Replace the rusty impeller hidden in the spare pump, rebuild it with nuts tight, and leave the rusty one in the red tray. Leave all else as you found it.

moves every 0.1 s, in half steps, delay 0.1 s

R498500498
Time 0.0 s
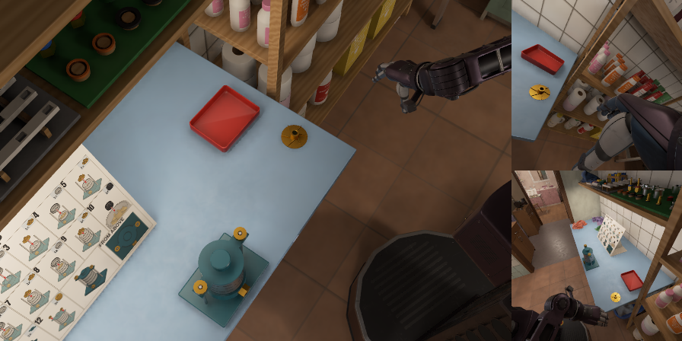C566 R576776416500600500445500583081t513490603i518589604m503590605r489590602l476588586e654734418

hold
R499500492496502501500
R497502483489504504500e504498499
R494502473478506509500e505496497
R490500462470508513500e507494495
R488498451463512516500e509494495
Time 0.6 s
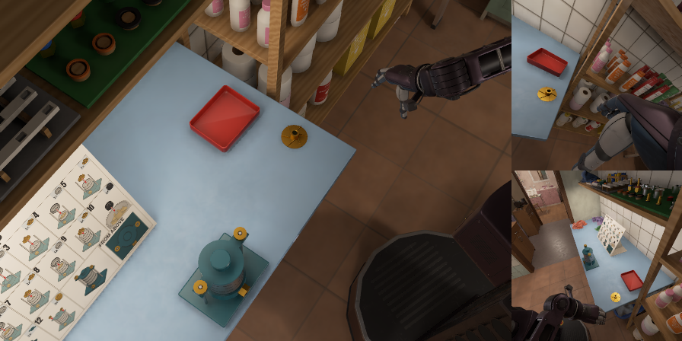C566 R575776412495599489447507585081t513490603i518589604m503590605r489590602l476588586e655734418

R487494441452516519500e509494493
R485486431444522519500e511492494
R482474424434526522500e513492494
R478462420426532523500e515490492
R474448419415538523500e518490491
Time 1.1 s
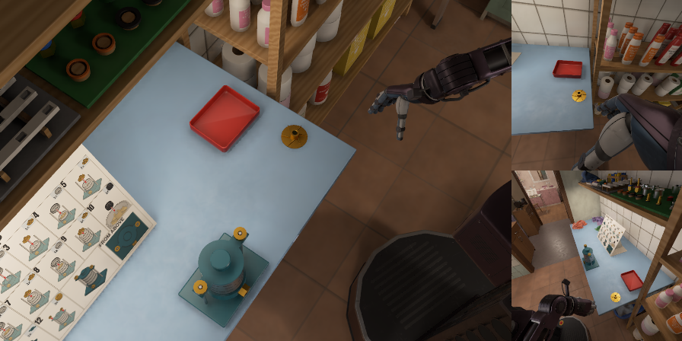C566 R570772394473581448459539582081t513490603i518589604m503590605r489590602l476588586e657732416

R472432421407544522500e518490491
R471416429400548518500e520490489
R469402440392552517500e520490489
R468388458386554514500e520490489
R467380480382556514500e520490487
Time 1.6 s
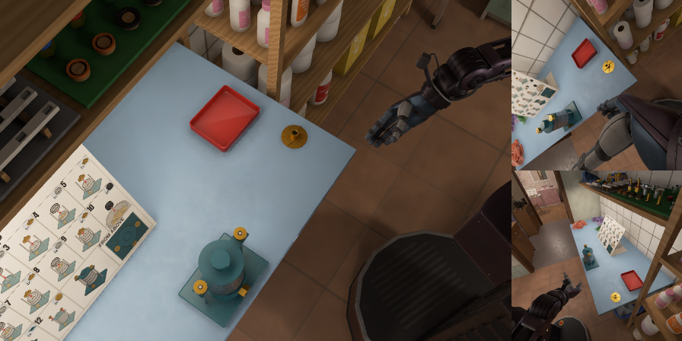C566 R562750375434513426475589538081t513490603i518589604m503590605r489590602l476588586e662729413

R467374505378556515500e519490485
R469378531376558515500e517490484
R472386560376560517500e515490484
R480404584378564517500
R489428606380568515500
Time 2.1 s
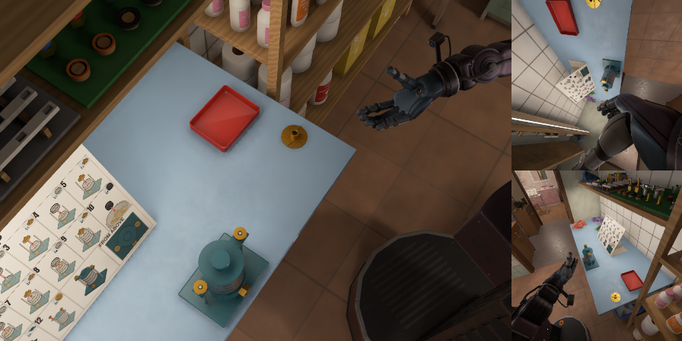C566 R553718384413451492460579455081t513490603i518589604m503590605r489590602l476588586e666726408

R501456618384570514500e505490481
R513484622383572512500e501492482
R526516618381572509500e497492481
R536540601379572511500e496490477
R546556580378570513500e492490476
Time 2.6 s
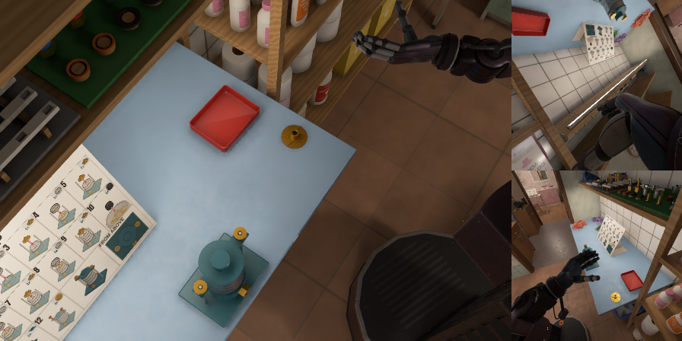C566 R557713417442484580418511444081t513490603i518589604m503590605r489590602l476588586e667724403

R548568556378568517500e489492478
R546572530383566520500e487494480
R545570509389566521500e487494482
R542566493398564520500e487494482
R536556479410562518500e486496484
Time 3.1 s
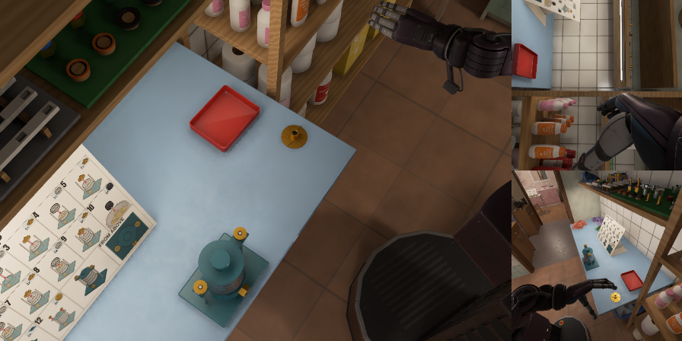C566 R571733427487568572406468513081t513490603i518589604m503590605r489590602l476588586e665722398

R531548469421558516500e486498486
R526538466431554511500e488498488
R522530465440548509500e487498490
R518522466450542506500
R515516470461532502500
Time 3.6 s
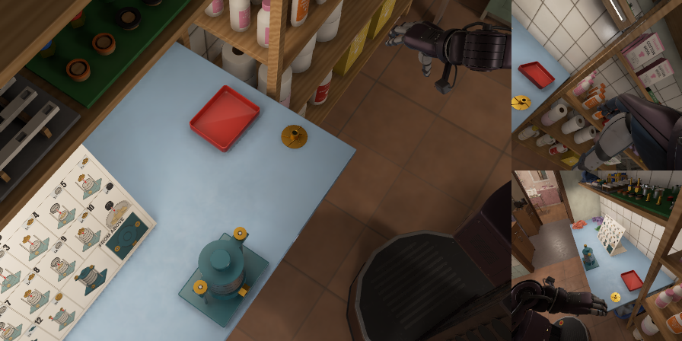C566 R579745417499598519431486571081t513490603i518589604m503590605r489590602l476588586e662721395

R512512476471524501500
R507508483482518501500
R504504490490510500500
hold
hold
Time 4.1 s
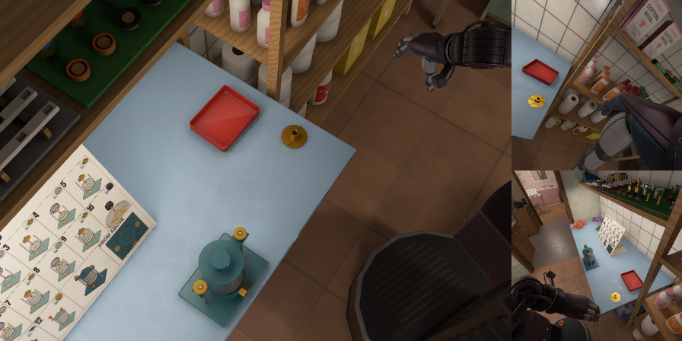C566 R581747412500600500444500583081t513490603i518589604m503590605r489590602l476588586e661721394

hold
R498496498
R498490498e499488496
R498480498e499476496
R498470500e500466498
R498460500e498460500
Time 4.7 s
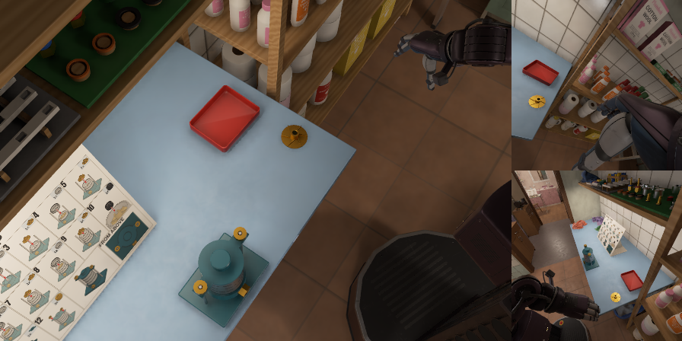C566 R581745412500600500444500583081t513490603i518589604m503590605r489590602l476588586e661719394

R498452500e498456500
R498444498e496454499
R500446498e496456499
R500454498e498456500
R500460498e500458500
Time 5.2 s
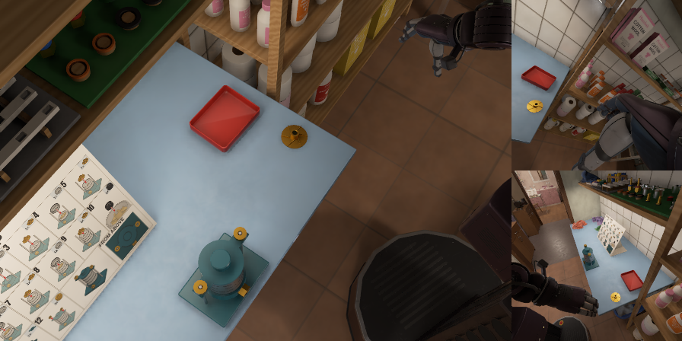C566 R581733412500600500444500583081t513490603i518589604m503590605r489590602l476588586e660708394

R498458500e498458500
R498458500e498458500
R498460498e500458500
R498458498e500458500
R500458498e500458500
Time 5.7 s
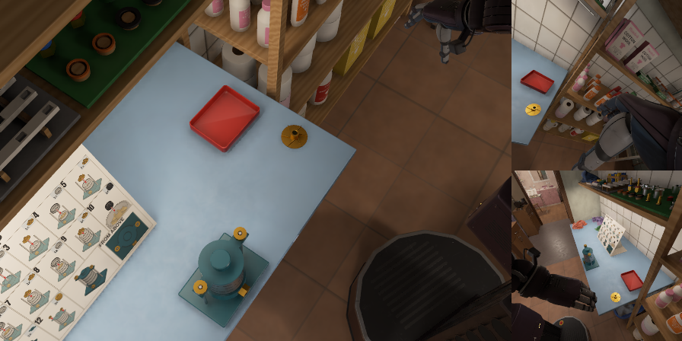C566 R581722412500600500444500583081t513490603i518589604m503590605r489590602l476588586e660697394

R500460500e500458500
R498460500e500458500
R498458498e498458500
R498460498e500458500
R498458498e500458500
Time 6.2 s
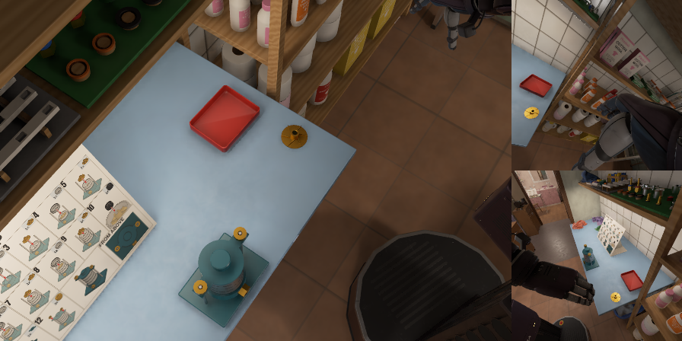C566 R581711412500600500444500583081t513490603i518589604m503590605r489590602l476588586e660686394

R498458500e500456500
R498456500e498456500
R500458498e500456500
R500458498e500458500
R500458498e500458500
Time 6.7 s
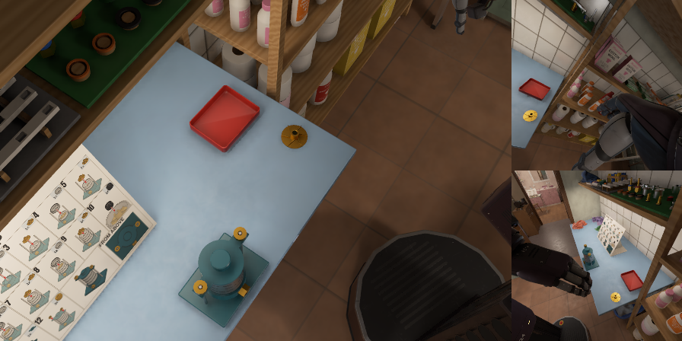C566 R581700412500600500444500583081t513490603i518589604m503590605r489590602l476588586e660675394

R498458500e498458500
R498460498e500458500
R498468498e502458502
R498476498e502464502
R498486500e500478500
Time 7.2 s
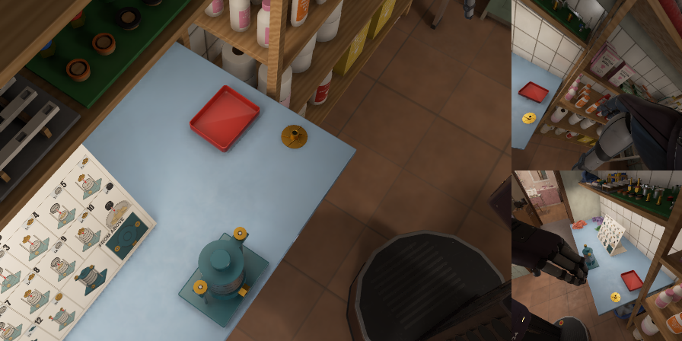C566 R581690412500600500444500583081t513490603i518589604m503590605r489590602l476588586e660664394

hold
hold
hold
B500502501
B501509505
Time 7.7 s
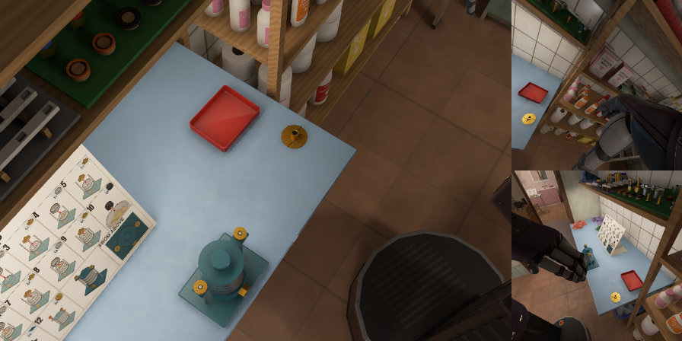C566 R581689412500600500444500583081t513490603i518589604m503590605r489590602l476588586e661662394

B502519510
B503530515
B504539520
B505547525
B506553528
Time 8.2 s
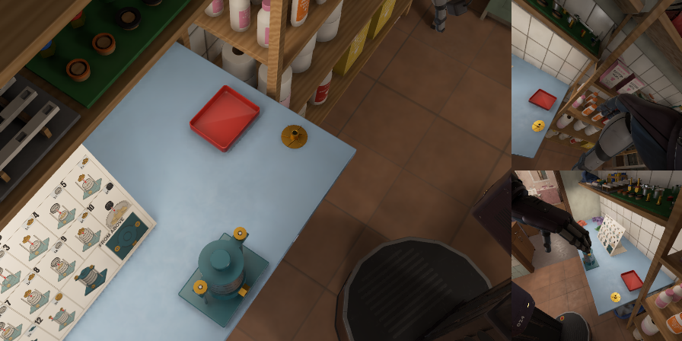C566 R564689401500600500440500580081t513490603i518589604m503590605r489590602l476588586e646662388

B506559531
B506562533
B506566535
B506566535
B506566535
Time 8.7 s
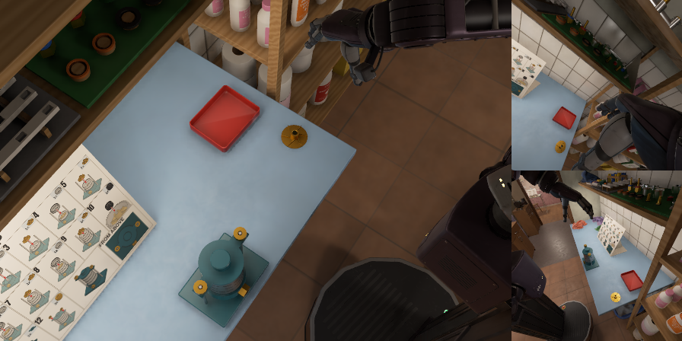C566 R526689374500600500430500572081t513490603i518589604m503590605r489590602l476588586e612662372

B506565534
B505561532
B505555529
B505548525
B505540521
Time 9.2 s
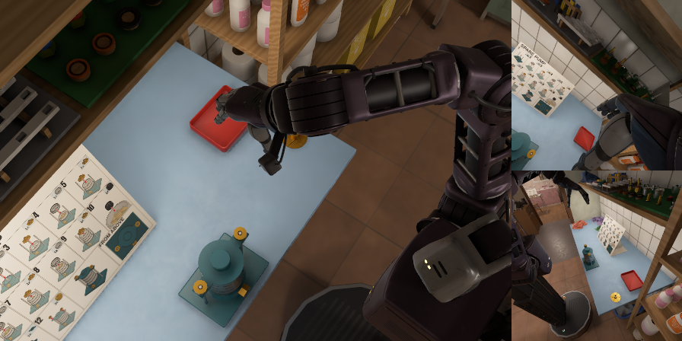C566 R494689341500600500422500563081t513490603i518589604m503590605r489590602l476588586e578662350

B504532517
B502522512
B501513507
hold
hold
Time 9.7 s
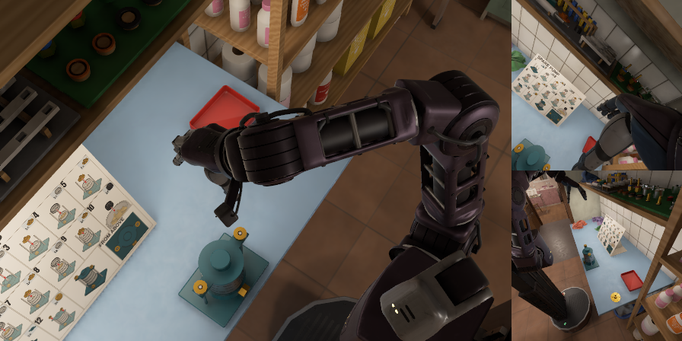C566 R482689328500600500419500559081t513490603i518589604m503590605r489590602l476588586e564662338

hold
hold
hold
E499500
E487501
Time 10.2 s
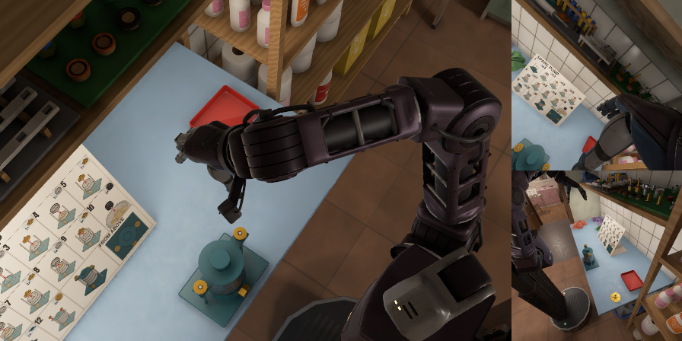C566 R483688329500600500419500559081t513490603i518589604m503590605r489590602l476588586e564662339

E462504
E430508
E398512
E374515
E358516
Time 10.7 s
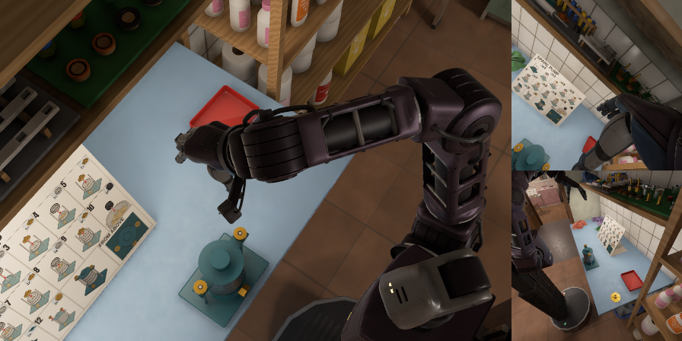C566 R483688329500600500419500559081t513490603i518589604m503590605r489590602l476588586e564662338

E353516
E358516
E375514
E402511
E435507
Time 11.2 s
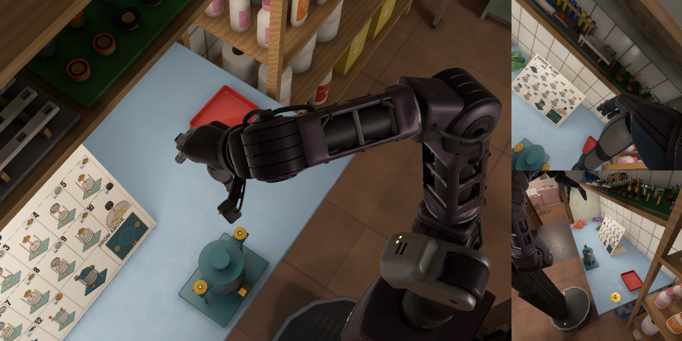C566 R483688329500600500419500559081t513490603i518589604m503590605r489590602l476588586e564662338

hold
hold
hold
hold
hold
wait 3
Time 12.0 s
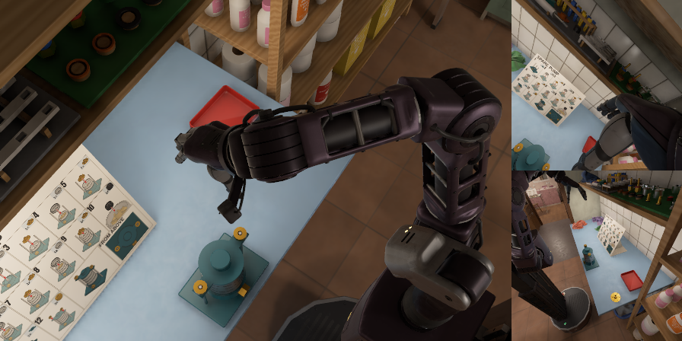C566 R483688329500600500419500559081t513490603i518589604m503590605r489590602l476588586e564662338

Ri501500500r500491501l500498501
Rm501500500r500464495l502480506
Ri502500500m502500500r502446473l505455497
Rr502456456l506448473
Rr502480460l504467460
hold
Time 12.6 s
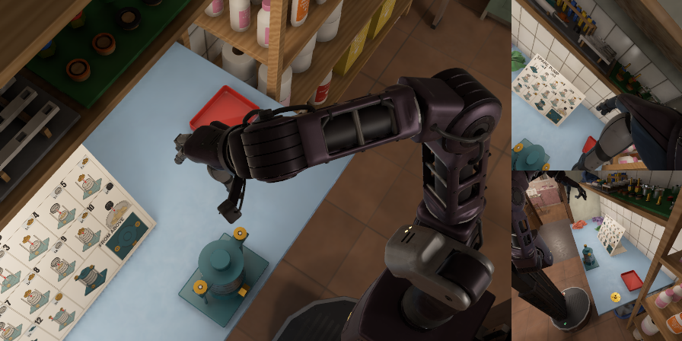C566 R483688329500600500419500559081t513490603i520589604m505590605r491534569l482535574e564662338

Rl500500488
Rt500501500i500499500m500499500r500500498l500501496
R500514500500498500500t500512501i500485501m500488500
R503538503500494500500
R508566509500488500500t500514501i500487500m500488500e513510545
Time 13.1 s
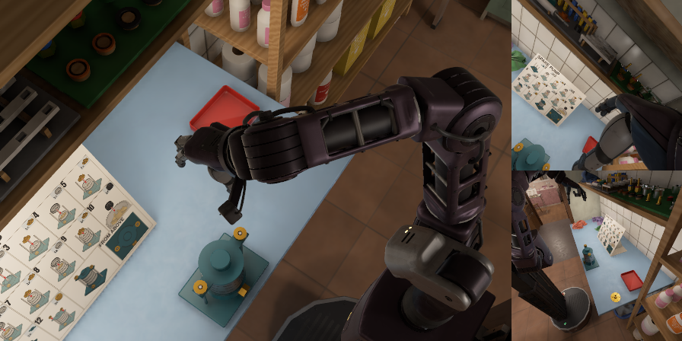C566 R483690329500600500418500558073t513496604i520580606m505583605r491533556l482533551e564662339

R512590513500484500500t500513500i500489500m500488500e512516562
R512606516500480500500t500513500i500489500m500488500e511522566
R512612513500480500500t500506500i500495500m500489500e499532574
R512614513500480500500t500504500i500496500m500495500e489544583
R512614513500480500500t500499500i500499500m500499500
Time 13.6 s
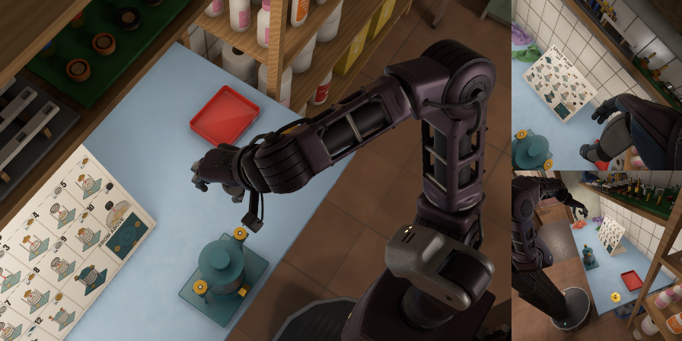C566 R486715333500600500411499545041t513512605i520565605m505565605r491533556l482533551e566667354

R511614515500478500500t501514498i499492499m500494498r500501499l501500499
R512614513499480499500t500503500i500499500m500498500r500501500
R512614513499480499500t501516497i500492499m500491498r500500499l500500499
R512614513500480500500t499496501i501503501m500502501r500500501e478538539
R514612512500480500500i500503500e474542537
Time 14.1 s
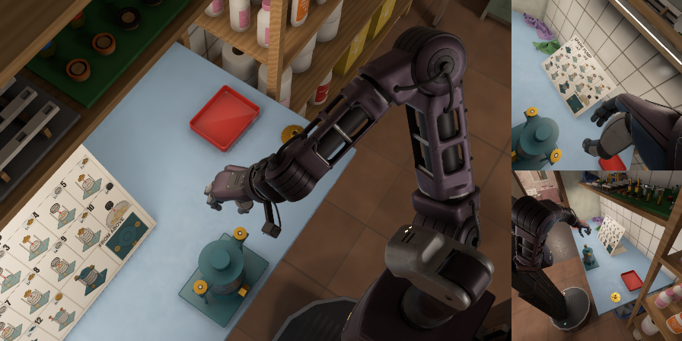C566 R489745337500600500404500528023t513523603i520559605m505559604r492534555l482533550e563677369

R514610512500480500500l500500501e470550541
R509594510500482500500t500496500i500502500
R508570509500486500500
R506542503
Rr500500499
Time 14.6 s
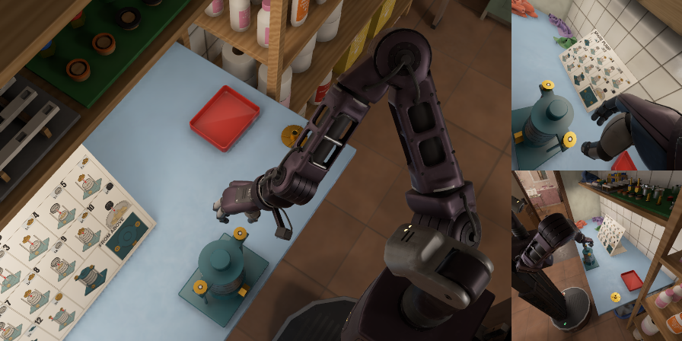C566 R492769340500600499401500513035t513515605i520563605m505563605r492534556l482533550e556689378

R500504497
hold
hold
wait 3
R499498496
hold
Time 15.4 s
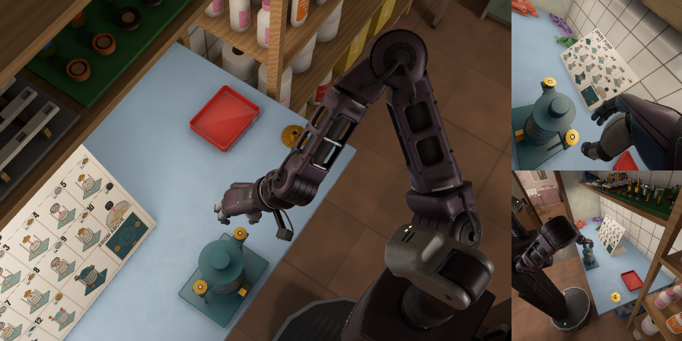C566 R492770340500600500401500513035t513515604i520563605m505563605r492534555l482533550e555691380

hold
hold
R498512491
R497528484501498499500
R498546486
R499552493
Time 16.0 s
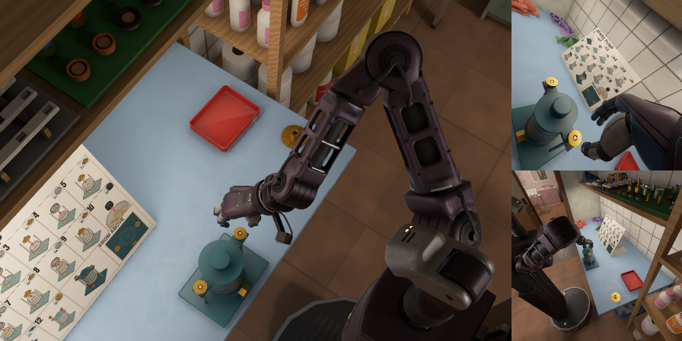C566 R492772339500600500401500512035t513515604i520563605m505563605r492534555l482533550e552693380

R500548497e475536511
R501538499e481528506
R500530497
R500522497
R500512497
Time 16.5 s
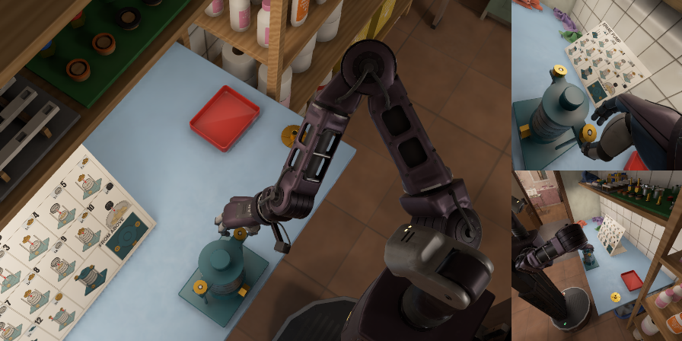C566 R491783338501600500401501512035t513515604i520563605m505563605r492534555l482533550e546701382

R500504497
hold
hold
hold
Rt500505500i500495500m500495500
hold
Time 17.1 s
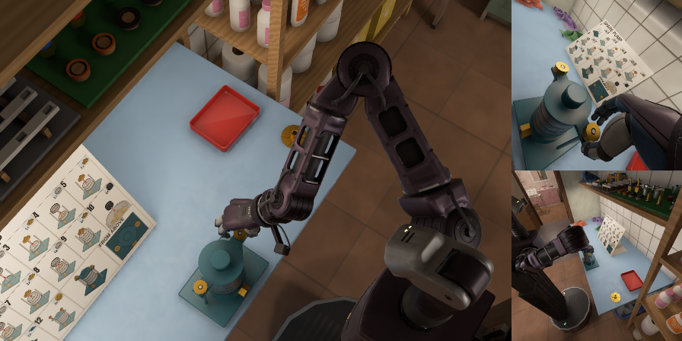C566 R491785338501600500401500512035t513515604i520563605m505563605r492534555l482533550e545703382

Rt500505500i500495500m500495500
Rt500499500i500494500m500495500
Rt500499500i500494500m500495500
Ri500494500m500495500
Ri500499500m500495500
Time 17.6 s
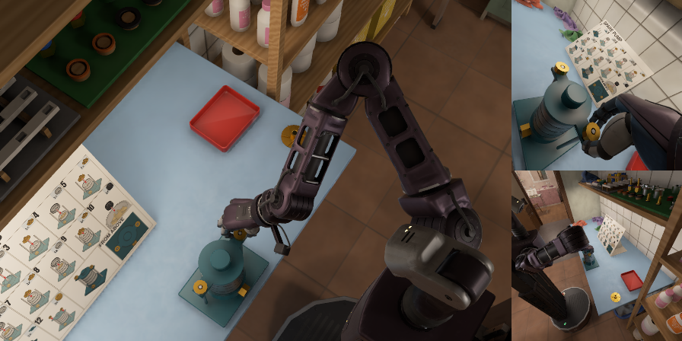C566 R491785338500600500401500512025t513518605i520555606m505555606r492534555l482533550e545703382

Rt500505499i500497499m500498499
Rt501512498i499494498m500496498r500500498l501500498
Rt501518495i498491497m500493496
R500500497500494500500t502518495i498490497m500492496r500500497
R500500497500460500500t502518495i498489496m499491496l501500498e530520527
R500500497500424500500t502515496i499490497m499492497r500500498e550532541
R501500499500414500500t501512497i499492498m500494498r500500498l500500498e541512525
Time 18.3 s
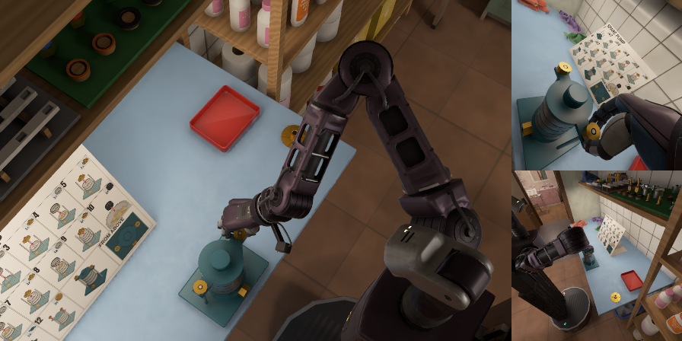C566 R491785338501600500400501501021t512520604i520554605m505553605r492534553l483533548e547704384

R502500496500420500500t500513497i499491497r500500498l500500498
R503502495499432499500t500515497i499489497m500493498r500500498l500500498e476418444
R503500497499452499500t500517496i499488497m500491497r500500498l500500498e469424439
R499498499500472503500r500500498e486472475
R499500499500480503500r500501498l500501498e511532528
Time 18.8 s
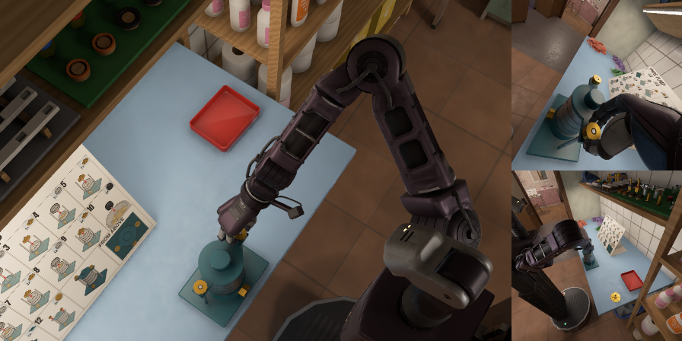C566 R491785338501600500419501441021t512520604i521554606m505554605r492534550l482533545e548695379

R501500501500482500500t502515496i498492497m499494497
R501500501501482499500t502514497i498493498m499495498
R500500500501482499500t501514496i498491497r500501499l500501499
R501500499500480500500t500515496i498489496m500493497
R501500499500480500500t500516496
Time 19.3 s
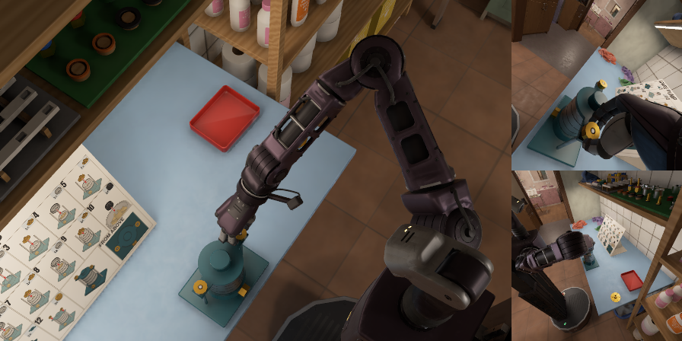C566 R491785338500600500430500429021t514520604i520554606m505553605r492535548l482534543e552705387

R501500499500482500500t500515496r499501500
R501500499500482500500t500517495i498488496m500492496
R501500499501472501500
R500500500503442500500
R500500500501414499500e466566501
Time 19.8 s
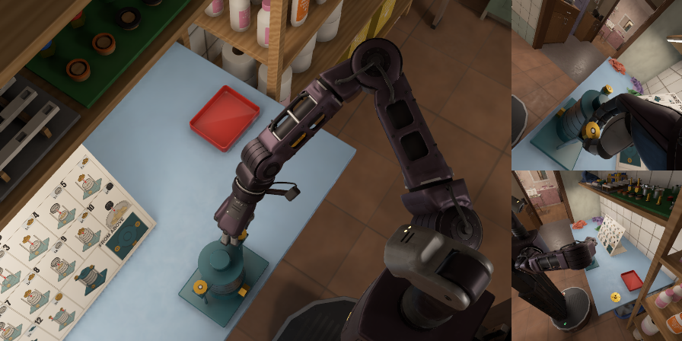C566 R491785338500600500444500417021t513521604i520554606m505553605r491536547l482535543e553715391

R500500500499398499500i498487496m500491497
R500500500500396500500e436538474
R500500500500396500500e427516461
R500500500500408500500e431498457
R499500501501446499500
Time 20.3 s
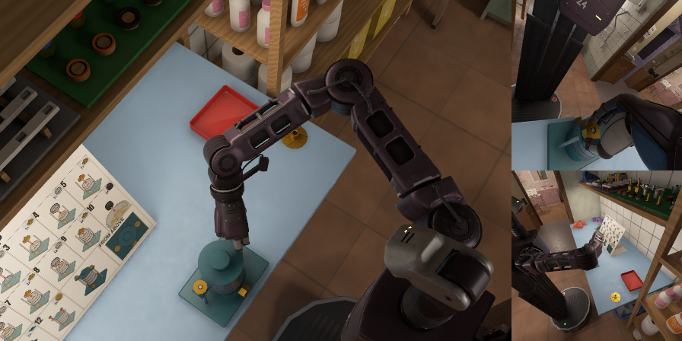C566 R491785338500600499524499403021t513522604i520555606m505554606r491536547l482535543e541727387

R499500501503480500500
Rt500515496m499490496
hold
hold
R499500499500500500500
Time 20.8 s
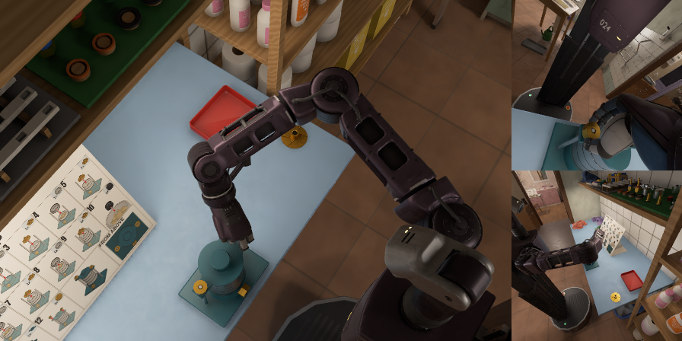C566 R492785338500600499547499412020t513522604i520555606m505554606r491536547l482535543e536727384

hold
hold
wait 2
R500500497500500500500
hold
hold
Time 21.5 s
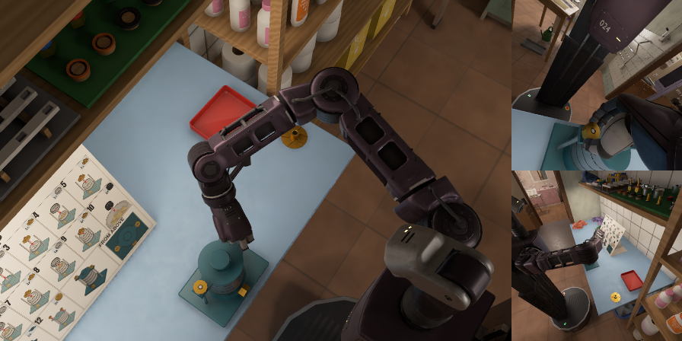C566 R492785337500600498547498412020t513521604i520554606m505553605r491536547l482535543e536727384

hold
R499500501503502500500t500510498i499492498m500495498
R499500501506512500500t500502500i500499500m500499500e503486500
R499500501506544500500t500498500i500502500m500502500
R499500501503578500500t500496500i500503500m500503500e551478530
R501500501500598500500t500494499i499507499m500507499r500499501l500500501
R500500500500602500500t500497500i499506499m500507499r500499504e564458526
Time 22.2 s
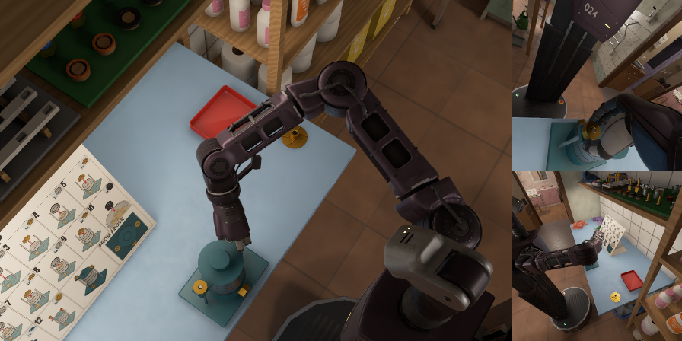C566 R491785338500600501520501402025t512519604i521558606m504556606r491536547l482535543e541724387

R500498497500602500500t500499500r500499503l501498504
R499498496500596503500t500501500i500501500m501502500r500499506l500499503e537420493
R502498496499568501500i500499500m501500500l501499505
R502496496499538501500t500501500r500499504
R500498497500522500500r500500502l501499502
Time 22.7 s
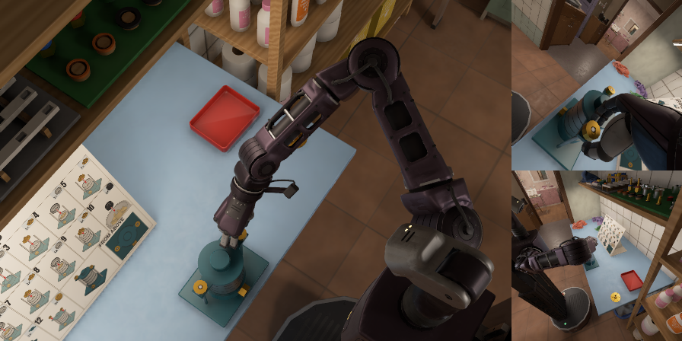C566 R491785338500600500443500418034t512516604i520563605m505562605r491534553l482534547e552709388

R499500499500518500500i500499500l500500501
R500500497500516500500l500500501
R500500497501516501500l500500501
R500500497501516501500
R500500497501516499500
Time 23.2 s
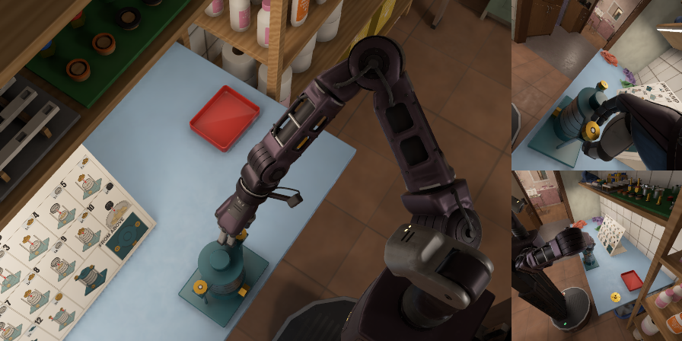C566 R491785338500600500430500429032t512517604i520561605m505562605r491534555l482533550e550700384

R500500500501518499500e487468471
R501498499500516500500e494476478
R503500497500516500500e499488490
R503500494500520500500e509514516
R500500494500538500500
